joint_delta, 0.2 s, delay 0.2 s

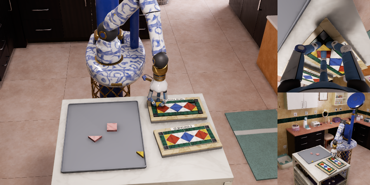R joints -59 34 -25 119 23 31 -90, 384 243 864, 4 -1 -100, -30 95 -2, 17, tips 0 -16 146, 14 8 146, -14 8 146. Torso joints 547. Base. Camera 1767 33 2001, -79 6 -61, 7 100 1

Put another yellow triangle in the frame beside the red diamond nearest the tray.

R500500500500500500500505t500498500i502501500m499500500 B500500500
